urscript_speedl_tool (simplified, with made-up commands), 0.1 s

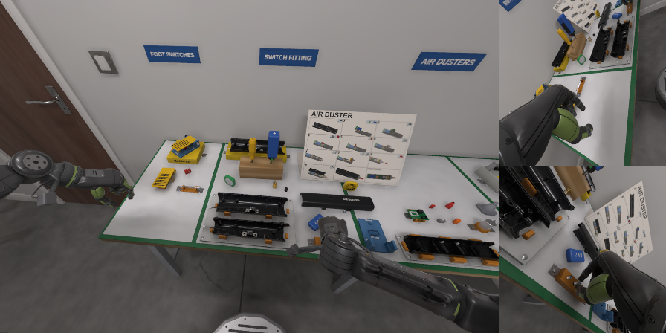R 261 596 265, 39 92 3, 8 -7 99, 0, tips 15 36 124, 16 58 125, 7 44 68, -10 41 61, -21 40 55. L -410 496 349, 0 100 0, -81 0 -59, 18, tips 15 -24 124, 15 -70 125, 6 -43 74, -10 -40 66, -22 -39 60. Base. Camera 637, 0 70 71, 100 0 0

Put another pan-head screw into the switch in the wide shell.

right: speedl(in_tool([-0.020, 0.008, -0.088, 0.00, 0.00, 0.00]), a=5)
right: rq_move(254)
right: set_thumb([0.000, 0.000, 0.000])
right: set_index([0.000, 0.000, 0.000])
right: set_middle([0.000, 0.000, 0.000])
right: set_ring([0.000, 0.000, 0.000])
right: set_little([0.000, 0.000, 0.000])
left: speedl(in_tool([0.000, 0.000, 0.000, 0.00, 0.00, 0.00]), a=5)
left: rq_move(207)
left: set_thumb([0.000, 0.000, 0.000])
left: set_index([0.000, 0.000, 0.000])
left: set_middle([0.000, 0.000, 0.000])
left: set_ring([0.000, 0.000, 0.000])
left: set_little([0.000, 0.000, 0.000])
set_base([0.000, 0.000, 0.00])
